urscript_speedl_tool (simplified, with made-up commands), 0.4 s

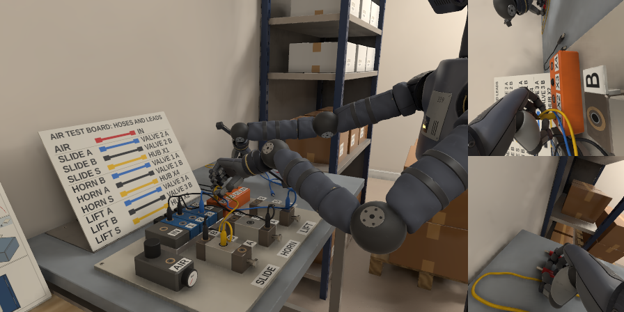R 2 415 1393, -32 93 20, 52 0 86, 0, tips 18 38 105, 18 60 107, 7 43 65, -10 40 58, -21 40 53. L -61 346 896, -72 67 -19, 33 9 -94, 0, tips 15 -35 106, 19 -55 109, 6 -46 63, -11 -43 56, -22 -42 51. Base. Camera 1251, 0 25 97, 100 0 0

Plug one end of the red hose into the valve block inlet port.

right: speedl(in_tool([0.000, 0.000, 0.000, 0.00, 0.00, 0.00]), a=5)
right: rq_move(255)
right: set_thumb([-0.001, 0.005, -0.001])
right: set_index([0.001, -0.003, -0.001])
right: set_middle([0.000, 0.003, -0.006])
right: set_ring([-0.002, 0.004, -0.005])
right: set_little([-0.001, 0.002, -0.005])
left: speedl(in_tool([-0.009, -0.002, -0.008, 0.00, 0.00, 0.00]), a=5)
left: rq_move(255)
left: set_thumb([0.000, 0.000, 0.000])
left: set_index([0.000, 0.000, 0.000])
left: set_middle([0.000, 0.000, 0.000])
left: set_ring([0.000, 0.000, 0.000])
left: set_little([0.000, 0.000, 0.000])
set_base([0.000, 0.000, 0.000])
